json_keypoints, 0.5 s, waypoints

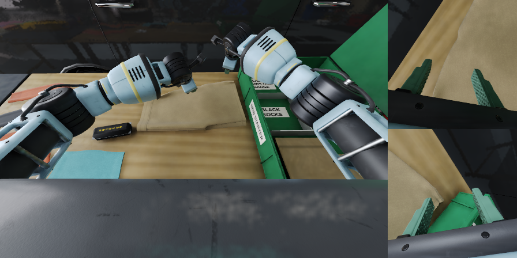R 772 -169 126, 59 -13 -80, 73 -32 60, 64. L 672 18 102, 63 -17 -76, -74 -43 -52, 66. Base. Head 0 58. Camera 164 0 519, 53 0 -85, 0 -100 0
{"right": {"points": [701.5, -152.6, 221.7, 741.5, -155.1, 101.0, 803.1, -182.4, 151.3]}, "left": {"points": [596.6, 37.7, 192.8, 640.7, -1.0, 79.6, 704.1, 36.5, 124.4]}, "base": [0.0, 0.0, 0.000], "head": [0.002, 1.010]}

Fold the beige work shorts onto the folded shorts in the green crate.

{"right": {"points": [677.3, -111.3, 209.1, 719.5, -85.6, 90.8, 770.0, -149.5, 129.2]}, "left": {"points": [493.5, 21.9, 182.4, 548.4, -20.7, 74.9, 586.7, 55.4, 101.3]}, "base": [0.1, 0.0, 0.000]}
